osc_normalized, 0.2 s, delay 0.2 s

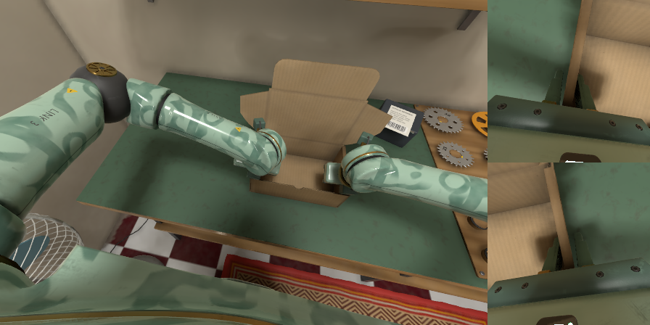R 467 -191 23, 43 -10 -90, 1 -99 12, 21. L 460 50 22, 41 10 -91, -2 -99 -12, 21. Base. Head 12 57. Camera 136 16 531, 54 11 -83, 21 -98 0

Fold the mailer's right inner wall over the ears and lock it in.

[-0.001, 0.002, 0.055, 0.023, -0.005, -0.002, 0.35, -0.001, 0.003, 0.058, -0.015, -0.001, -0.004, 0.35, 0.000, 0.000, 0.000, 0.000, 0.000]
